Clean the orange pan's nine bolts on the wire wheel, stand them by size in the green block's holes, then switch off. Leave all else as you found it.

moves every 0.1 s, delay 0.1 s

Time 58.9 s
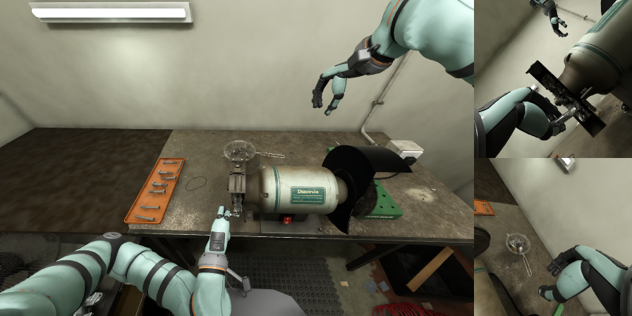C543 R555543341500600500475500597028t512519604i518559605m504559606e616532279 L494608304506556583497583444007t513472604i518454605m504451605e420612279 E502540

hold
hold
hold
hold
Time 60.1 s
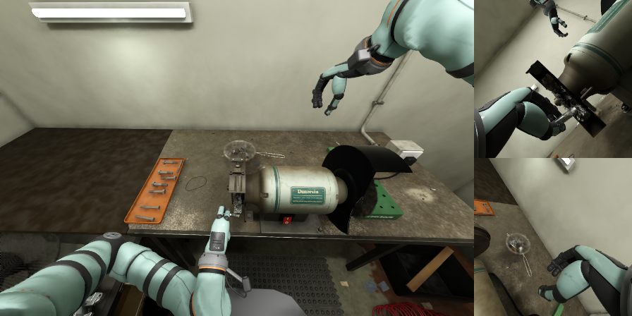C543 R555543341500600500475500597028t512519604i518559605m504559606e616532279 L494608304506556583497583444007t513472604i518454605m504451605e420612279 E502540

hold
hold
hold
hold
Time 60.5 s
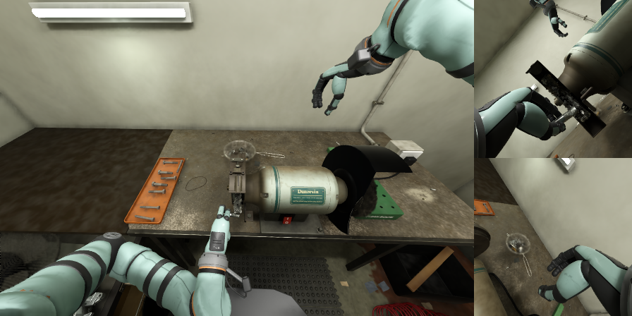C543 R555543341500600500475500597028t512519604i518559605m504559606e616532279 L494608304506556583497583444007t513472604i518454605m504451605e420612279 E502540

hold
hold
hold
hold
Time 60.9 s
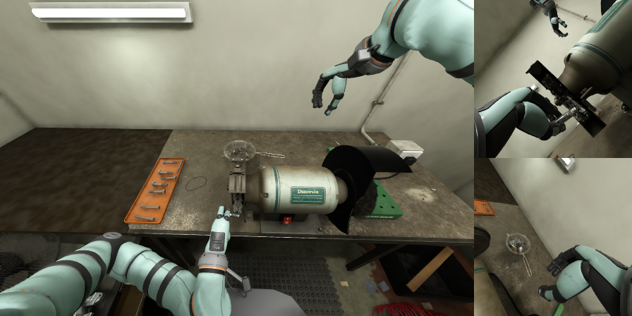C543 R555543341500600500475500597028t512519604i518559605m504559606e616532279 L494608304506556583497583444007t513472604i518454605m504451605e420612279 E502540

hold
hold
hold
hold
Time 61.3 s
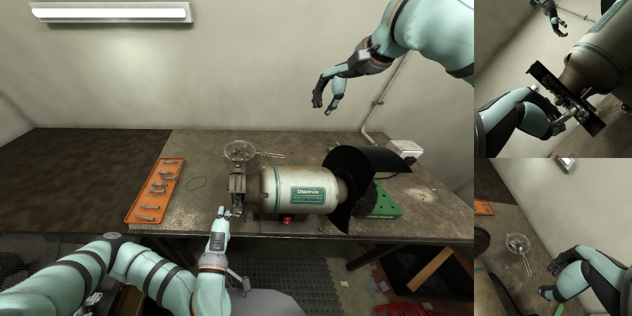C543 R555543341500600500475500597028t512519604i518559605m504559606e616532279 L494608304506556583497583444007t513472604i518454605m504451605e420612279 E502540

hold
hold
hold
hold
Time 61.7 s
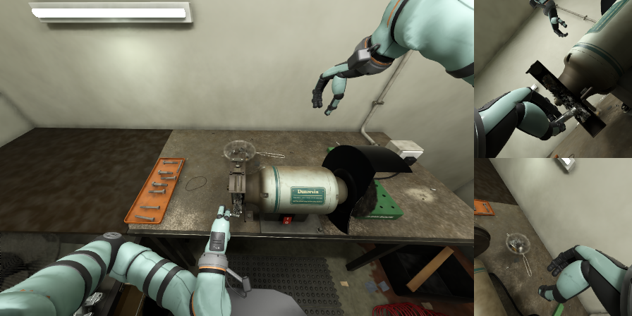C543 R555543341500600500475500597028t512519604i518559605m504559606e616532279 L494608304506556583497583444007t513472604i518454605m504451605e420612279 E502540

hold
Lt505481493i499507497m499505498
hold
hold
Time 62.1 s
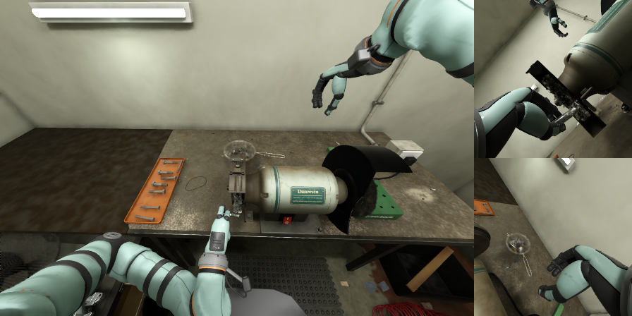C543 R555543341500600500475500597028t512519604i518559605m504559606e616532279 L494608304506556583497583444007t513472604i518454605m504451605e420612279 E502540

hold
hold
hold
hold
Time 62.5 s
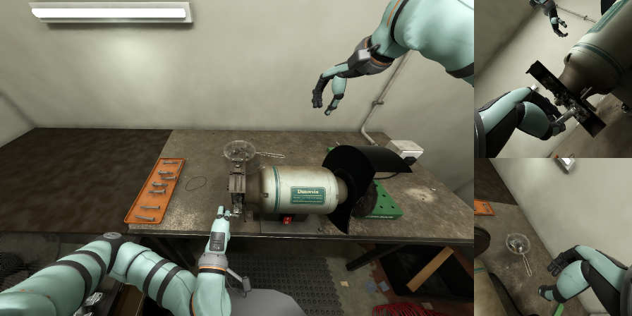C543 R555543341500600500475500597028t512519604i518559605m504559606e616532279 L494608304506556583497583444007t513472604i518454605m503451605e420612279 E502540

L501501499
hold
L500501498
L500502498
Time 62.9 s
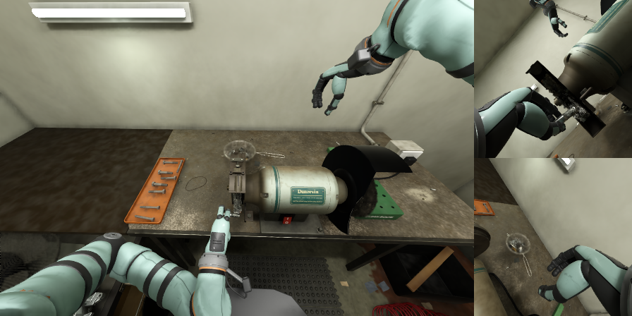C543 R555543341500600500475500597028t512519604i518559605m504559606e616532279 L494608303506556583497583444007t514472604i518453605m503451605e420612279 E502540

L499503497
L497503495
L491503495t503483494i499510496m501506498
R499501499 L485504496e486494501
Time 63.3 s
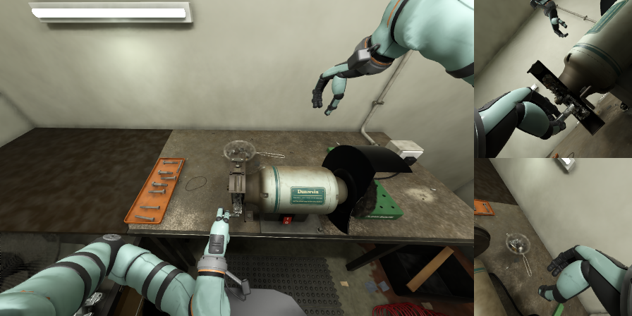C543 R555543341500600500475500597028t512519604i518559605m504559606e616532279 L493608302506556583497583444007t516471604i518452606m503452605e420613278 E502540

R493501498500499500500 L481505501501501504500
R486501497 L479505508502502508500t500484494m500504498
R473502496500498500500 L481503515503503514500
R461502495500496500500 L485501520503504519500
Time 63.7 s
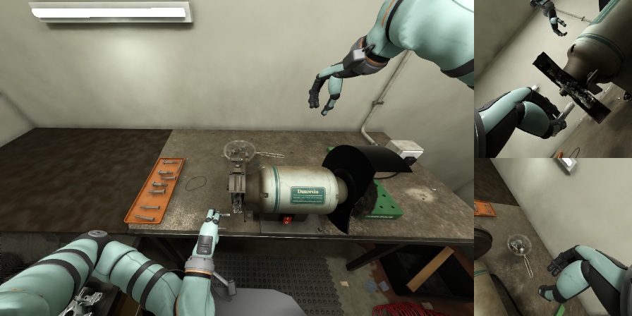C543 R552543341500600500475500597028t512519604i518559605m504559606e615532280 L485610303504555584491584446006t517470604i518451606m503453605e411607279 E502540

R451502494500495500500 L487499523504504522500e486457528
R445502493501495500500 L487498524505505523500t499484494
R443503492501495500500 L488496525504506524500
R443502492500494501500 L489494525504506524500
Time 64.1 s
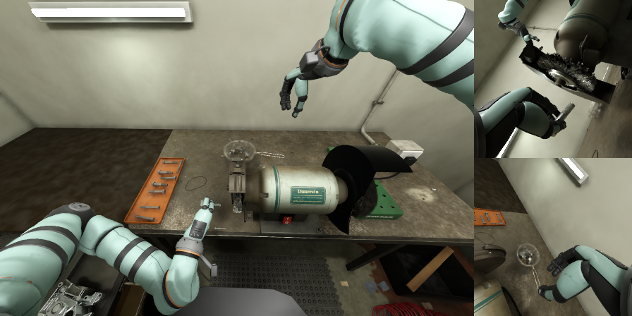C543 R532544339500600500468500595028t512519604i518559605m504559606e603529289 L478609313494548587461579453006t516470604i518451606m503452605e404590289 E502540

R443502492500494501500 L490490524504505524500e496443519
R443503492500494501500 L491487523504505525500e499439517
R445504493501495501500 L492484523504505525500t498485494m501505498e500437512
R448505495501496500500 L493482523504506524500e502437506
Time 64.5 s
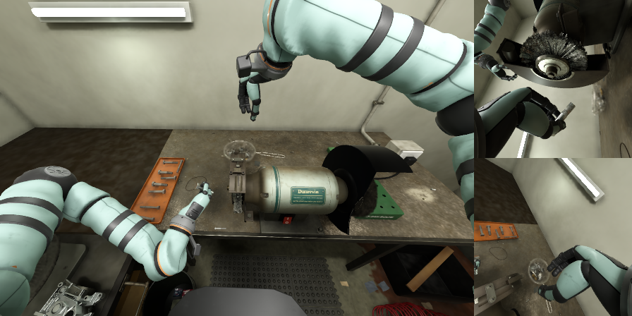C543 R506545336500600499460501592028t512519604i518559605m504559606e585526298 L474604325485538591430561463006t516470604i518451606m503452605e403567298 E502540

R454508498 L493480522504506524500e502436501
R461512500500499501500 L492479520504505524500e503437497
R467515503 L492476517505505524500e497442489
R471517505501501501500 L492474513505505524500e489450481
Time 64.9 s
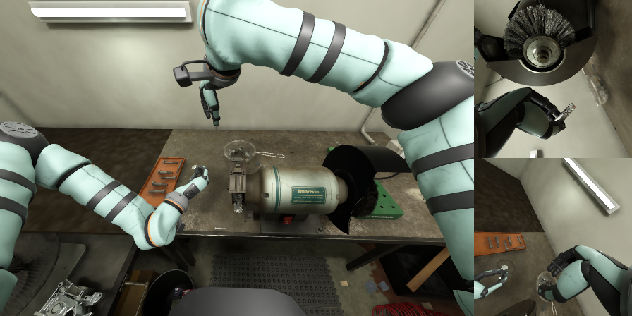C543 R485548335501600500457501590028t512519604i518559605m504559606e567525302 L470595335481525595410534473007t514470604i518451606m504452606e405542299 E502540

R472518506 L491475508504505522500e485458476
R472519506500502501500 L492478504503505519500e483468474
R476516505 L494481500502503514500e481478475
R480514504501501501500 L496486496502502509500e483487479
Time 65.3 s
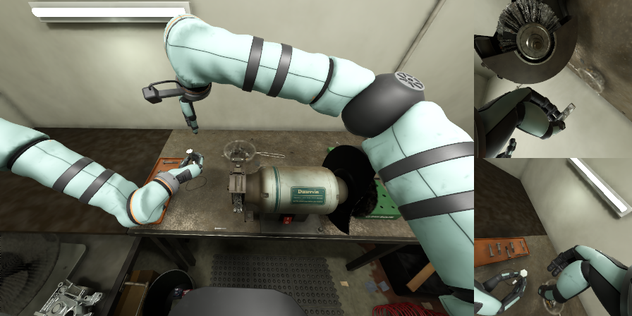C543 R471555338500600499458501591028t512519604i518559605m504559606e553529303 L466584340483513598402503482007t514470604i518451606m504452606e399527291 E502540

R487510503501501501500 L499493496
R493507502
R498504501
hold
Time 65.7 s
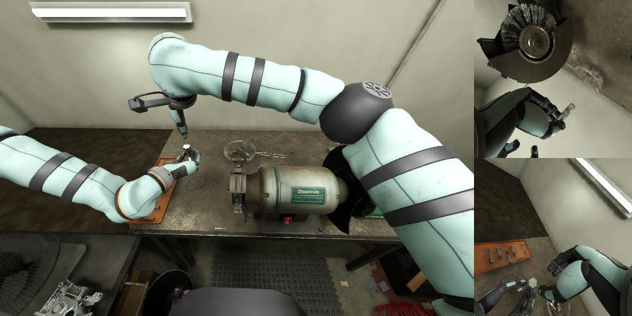C543 R464560340500600500459500591028t512519604i518559605m504559606e547532303 L465580339484510598401496484007t514470604i518451606m504452606e396525287 E502540

Lt498485494m500506497
hold
hold
R501501499
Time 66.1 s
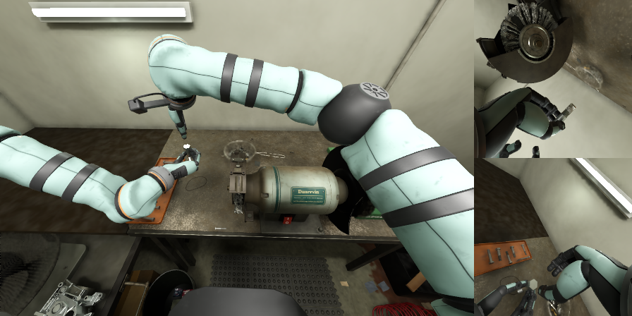C543 R464560340500600500459500591028t512519604i518559605m504559606e546532303 L464580339484510598401496484007t514470604i518451606m504451606e396525287 E502540

hold
hold
hold
hold
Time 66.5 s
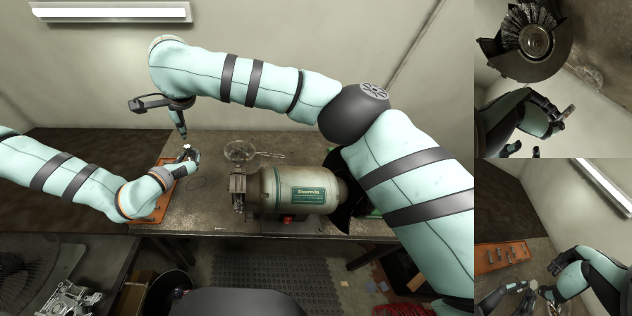C543 R464560340500600500459500591028t512519604i518559605m504559606e546532303 L464580339484510598401496484007t513470604i518452606m504451606e396525287 E502540

hold
hold
hold
hold
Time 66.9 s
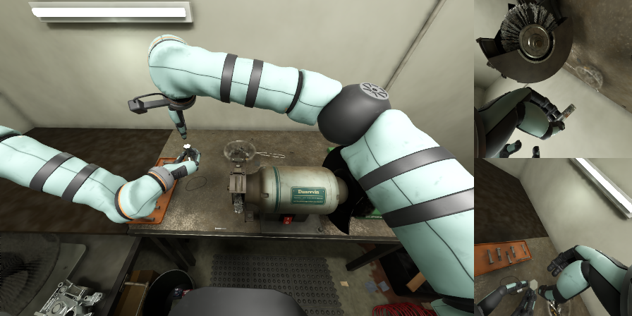C543 R464560340500600500459500591028t512519604i518559605m504559606e546532303 L464580339484510598401496484007t513470604i518452606m504451606e396525287 E502540

hold
hold
hold
hold
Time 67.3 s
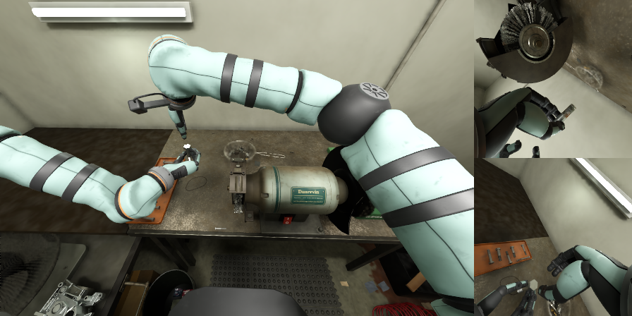C543 R464560340500600500459500591028t512519604i518559605m504559606e546532303 L464580339484510598401496484007t513470604i518452606m504451606e396525287 E502540

hold
hold
hold
hold
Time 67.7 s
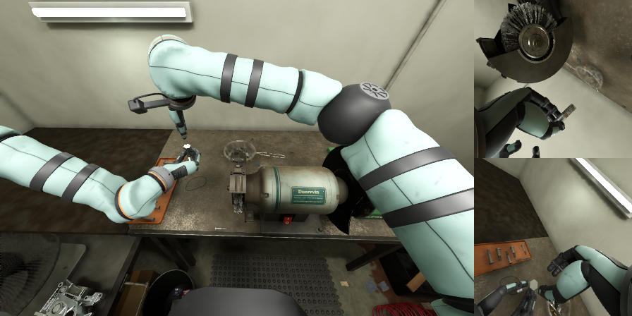C543 R464560340500600500459500591028t512519604i518559605m504559606e546532303 L465580339484510598401496484007t513470604i518452606m504451606e396525287 E502540

hold
hold
Lt498486495m500507496
hold
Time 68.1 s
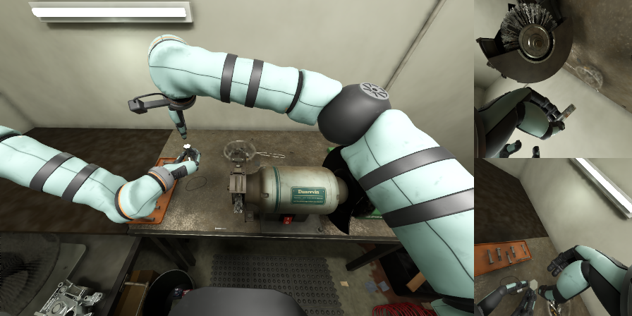C543 R464560340500600500459500591028t512519604i518559605m504559606e546532303 L465580339484510598401496484007t513470604i518452606m504451606e396525287 E502540

hold
hold
hold
hold
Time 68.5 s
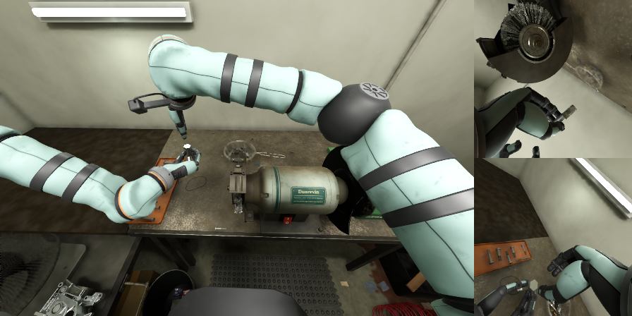C543 R464560340500600500459500591028t512519604i518559605m504559606e546532303 L465580339484510598401496484007t512471604i518452605m503451605e396525287 E502540

hold
hold
hold
hold
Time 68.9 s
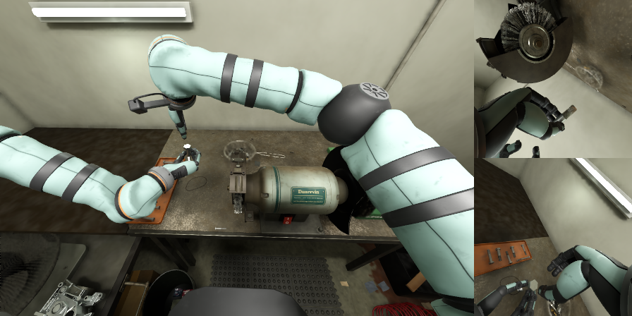C543 R464560340500600500459500591028t512519604i518559605m504559606e546532303 L465580339484510598401496484007t512471604i518452605m503451605e396525287 E502540

hold
hold
hold
Lt500485495
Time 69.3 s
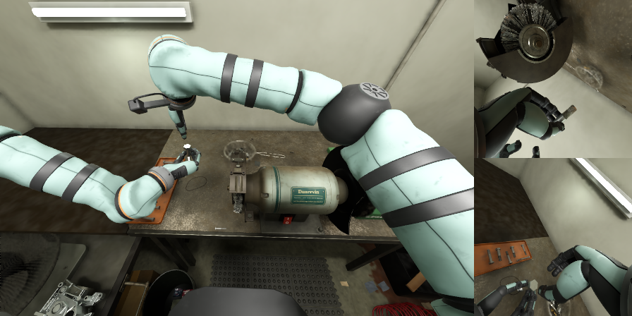C543 R464560340500600500459500591028t512519604i518559605m504559606e546532303 L465580339484510598401496484007t512471604i518452605m503451605e396525287 E502540

hold
hold
hold
hold
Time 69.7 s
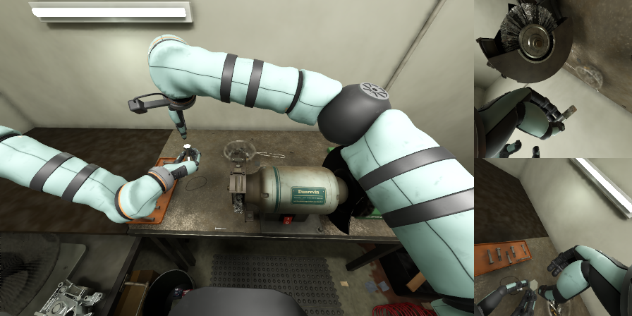C543 R464560340500600500459500591028t512519604i518559605m504559606e546532303 L465580339484510598401496484007t512471604i518452605m503451605e396525287 E502540

hold
hold
hold
hold
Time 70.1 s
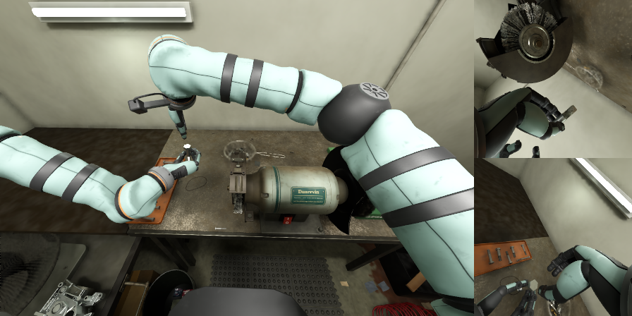C543 R464560340500600500459500591028t512519604i518559605m504559606e546532303 L465580339484510598401496484007t512471604i518452605m503451605e396525287 E502540

hold
hold
hold
hold
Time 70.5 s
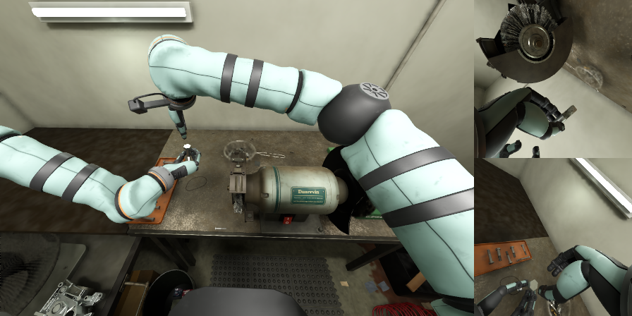C543 R464560340500600500459500591028t512519604i518559605m504559606e546532303 L465580339484510598401496484007t512471604i518452605m503451605e396525287 E502540

hold
hold
hold
hold
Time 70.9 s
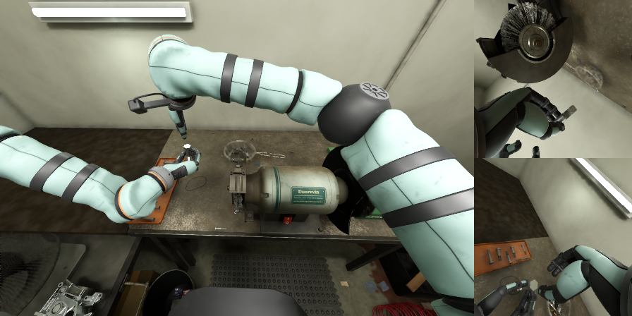C543 R464560340500600500459500591028t512519604i518559605m504559606e546532303 L465580339484510598401496484007t512471604i518452605m503451605e396525287 E502540

hold
Lt501484494m501507497
hold
hold
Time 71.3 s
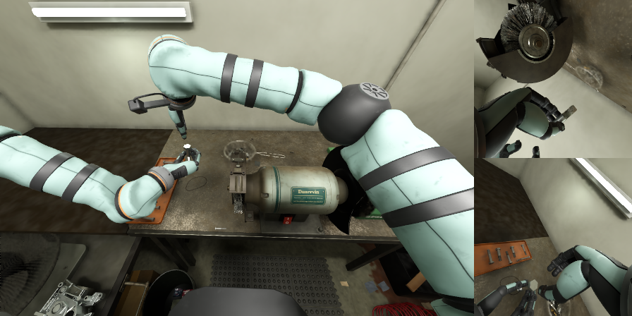C543 R464560340500600500459500591028t512519604i518559605m504559606e546532303 L465580339484510598401496484007t512471604i518452605m503451605e396525287 E502540

hold
hold
hold
hold
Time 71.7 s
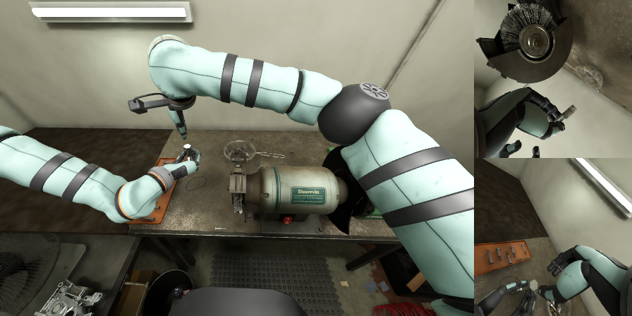C543 R464560340500600500459500591028t512519604i518559605m504559606e546532303 L465580339484510598401496484007t513471604i518452605m504451605e396525287 E502540

hold
hold
hold
hold
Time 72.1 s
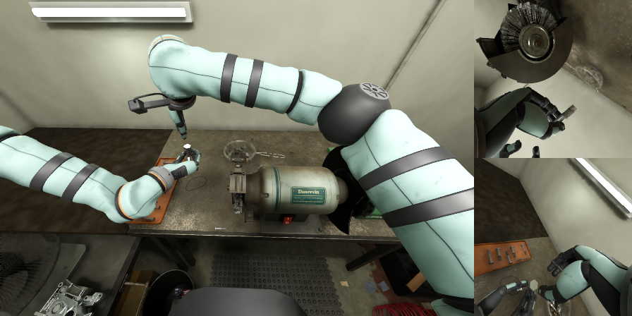C543 R464560340500600500459500591028t512519604i518559605m504559606e546532303 L465580339484510598401496484007t513471604i518452605m504451605e396525287 E502540

hold
hold
hold
hold
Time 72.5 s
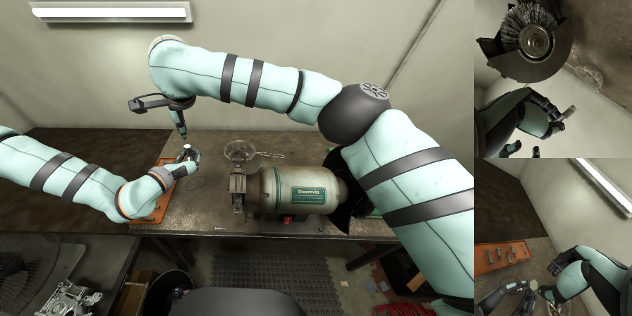C543 R464560340500600500459500591028t512519604i518559605m504559606e546532303 L465580339484510598401496484007t513471604i518452605m504451605e396525287 E502540

hold
hold
R502504499499500501500
R502508500499500502500
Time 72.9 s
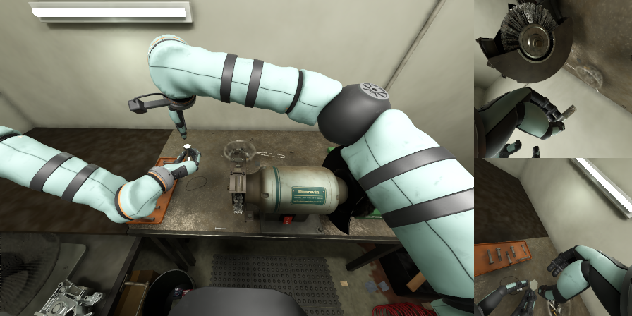C543 R464560340500600500459500591028t512519604i518559605m504559606e546532303 L465580339484510598401496484007t513471604i518452605m504451605e396525287 E502540

R502514501498499503500
R502520501497499504500
R502521501497499505500
R502518500498499504500
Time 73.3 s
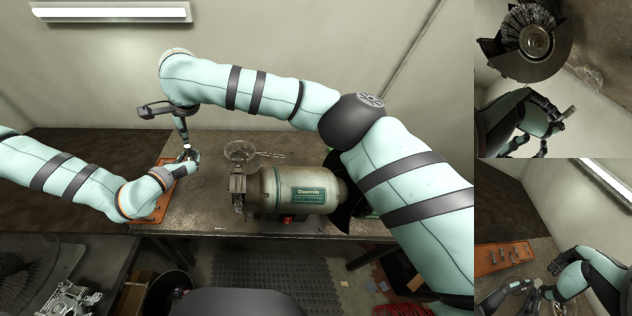C543 R464566340495600497458501591028t512519604i518559605m504559606e549537305 L465580339484510598401496484007t513471604i518452605m504451605e396525287 E502540

R502514499
R501511499 Lt502485495
R500508498
R500505498
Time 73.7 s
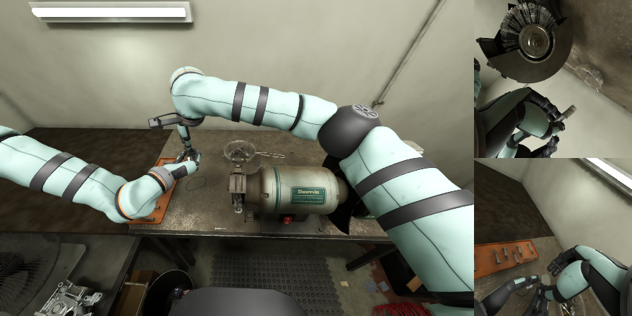C543 R464572341492600495458501591028t512519604i518559605m504559606e550542306 L464580339484510598401496484007t513471604i518452605m504451605e396525287 E502540

hold
hold
hold
hold
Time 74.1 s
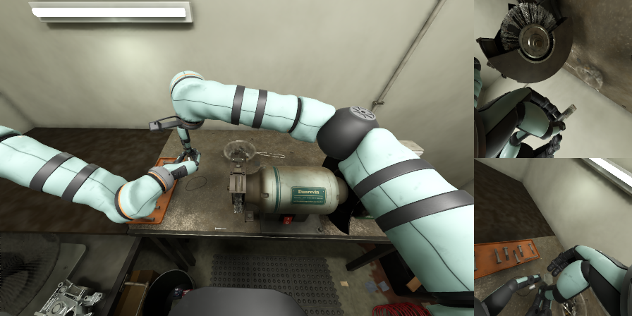C543 R464573341492600495457501590028t512519604i518559605m504559606e550542306 L464580339484510598401496484007t514471604i518452605m504452605e396525287 E502540

hold
R501499497
R501499496
hold
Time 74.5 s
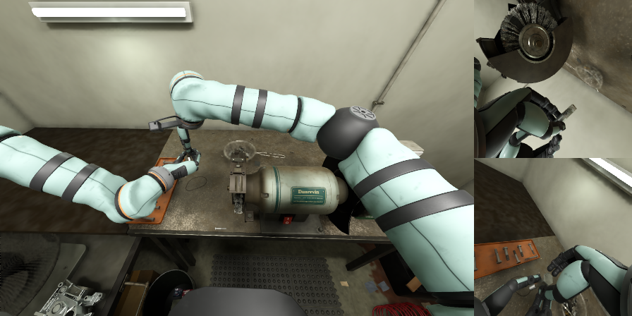C543 R464573340492600495457501590028t512519604i518559605m504559606e550542306 L465580339484510598401496484007t514471604i518452605m504452605e396525287 E502540

hold
R502500499 Lt500484494
hold
Rt500501500i500499500m500499500
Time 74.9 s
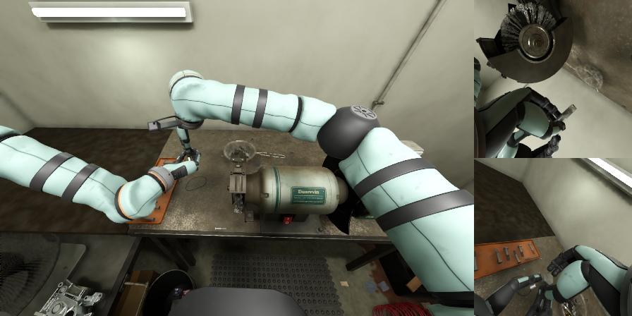C543 R464573340492600495457501590028t512519604i518559605m504559606e551542306 L464580339484510598401496484007t514471604i518452605m504452605e396525287 E502540

Rt500505500i500495500m500494500
hold
Rt500505500i500495500m500494500
Rt500504500i500494500m500494500
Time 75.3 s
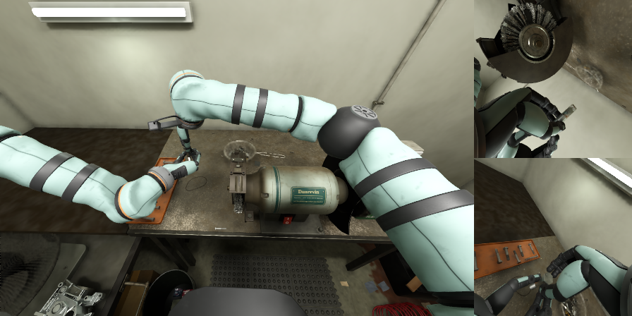C543 R464573340492600495457501591021t513522604i518556605m504555606e551542306 L464580339484510598401496484007t514471604i518452605m504452605e396525287 E502540

Rt500504500i500494500m500499499
Rt500500499i500499500m500498499
Rt501505498i500496498m500497498
Rt501510497i499493497m500495498
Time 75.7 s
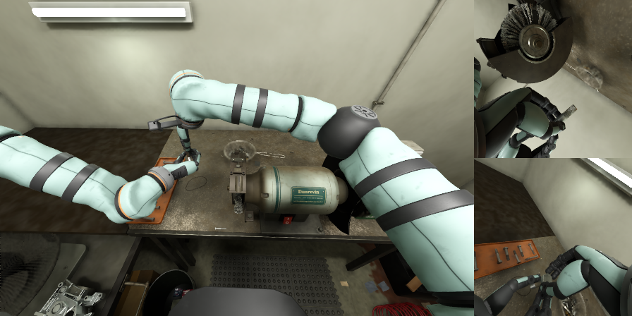C543 R464573340492600495457501591016t513525605i518553606m503553605e551542306 L465580339484510598401496484007t514471604i518452605m504452605e396525287 E502540

Rt501509498i499494498m500496499
hold
hold
Ri500494498
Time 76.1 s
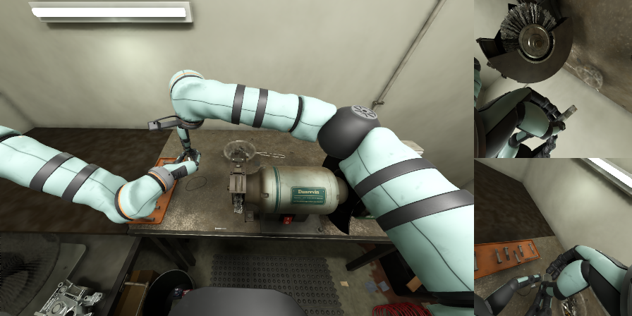C543 R464573340492600495457501590014t513526604i517553605m503552605e551542306 L464580339484510598401496484007t514471604i518452605m504452605e396525287 E502540

Rt500508498 Lt499485494i499511495
hold
hold
hold
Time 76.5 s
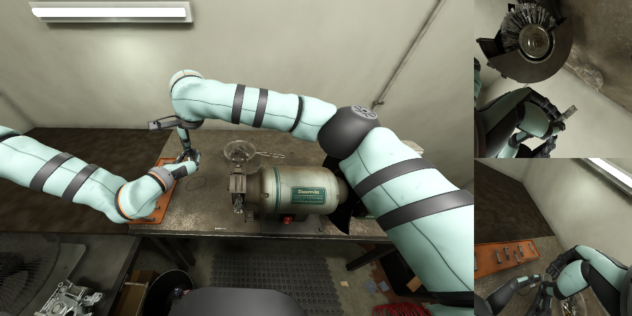C543 R464573340492600495457501591014t513526604i518553605m503552605e551542306 L464580339484510598401496484007t513471604i518453605m504452605e396525287 E502540

hold
hold
hold
hold
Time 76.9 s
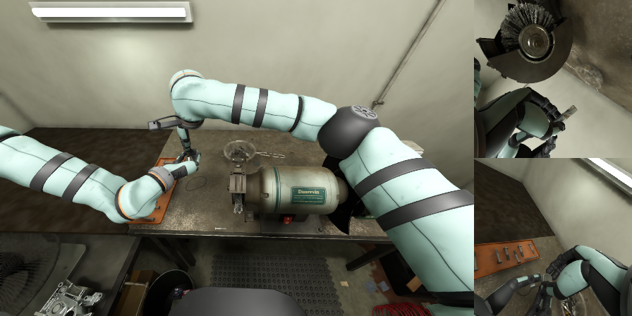C543 R464573340492600495458501591014t513526604i518553605m503552605e551542306 L464580339484510598401496484007t513472604i517453605m504452605e396525287 E502540

hold
hold
hold
hold
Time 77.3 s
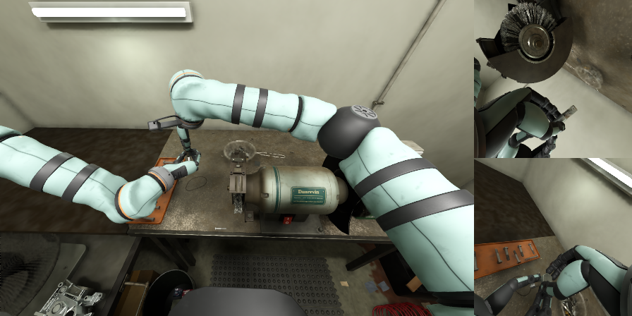C543 R464573340492600495458501591014t513526604i518553605m503552605e551542306 L464580339484510598401496484007t513472604i517453605m504452605e396525287 E502540

hold
hold
hold
hold
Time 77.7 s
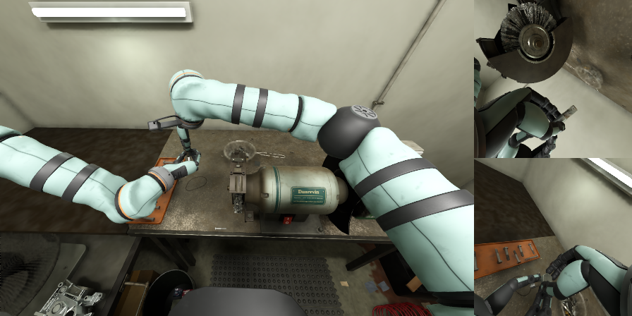C543 R464573340492600495458501591014t513526604i518553605m503552605e551542306 L464580339484510598401496484007t513471604i517453605m504452605e396525287 E502540

hold
hold
hold
hold
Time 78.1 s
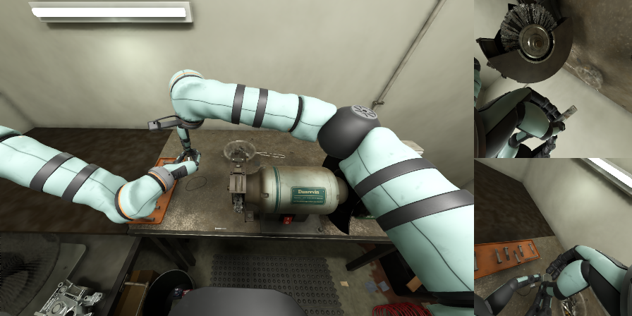C543 R464573340492600495458501591014t513526604i518553605m503552605e551542306 L464580339484510598401496484007t513471604i517453605m504452605e396525287 E502540

hold
hold
hold
hold
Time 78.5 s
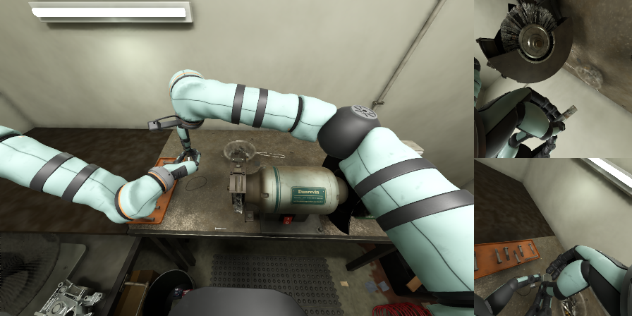C543 R464573340492600495458501591014t513526604i518553605m503552605e551542306 L464580339484510598401496484007t513471604i517453605m504452605e396525287 E502540

hold
hold
hold
hold
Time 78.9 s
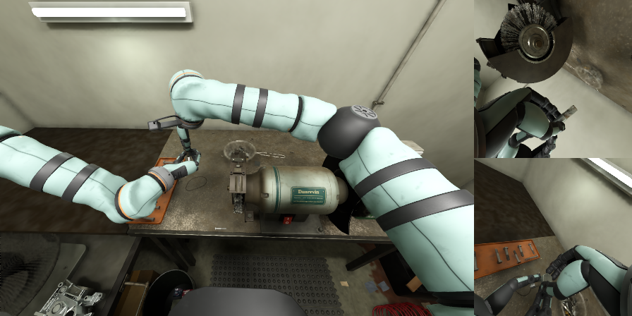C543 R464573340492600495458501591014t513526604i518553605m503552605e551542306 L464580339484510598401496484007t513471604i517453605m504452605e396525287 E502540

hold
hold
hold
hold
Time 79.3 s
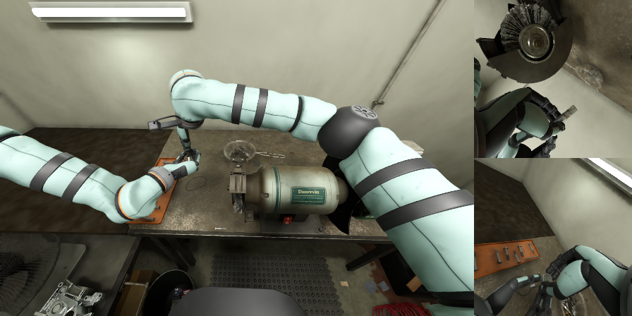C543 R464573340492600495458501591014t513526604i518553605m503552605e551542306 L464580339484510598401496484007t513471604i517453605m504452605e396525287 E502540

hold
hold
hold
hold
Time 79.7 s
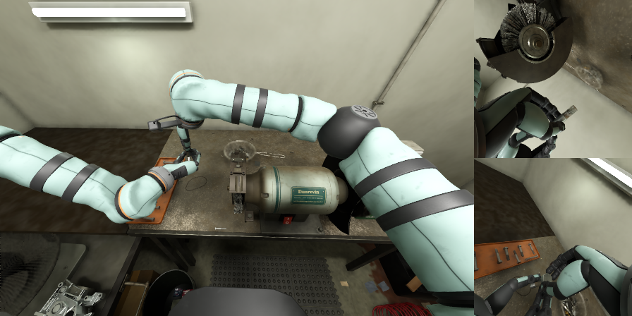C543 R464573340492600495458501591014t513526604i518553605m503552605e551542306 L464580339484510598401496484007t513471604i517453605m504452605e396525287 E502540

hold
hold
hold
hold
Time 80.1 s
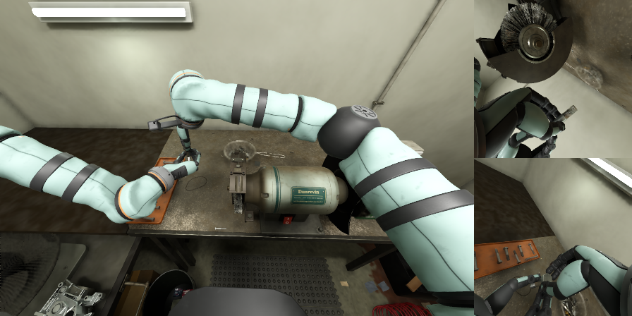C543 R464573340492600495458501591014t513526604i518553605m503552605e551542306 L464580339484510598401496484007t513471604i517453605m504452605e396525287 E502540

hold
hold
hold
hold
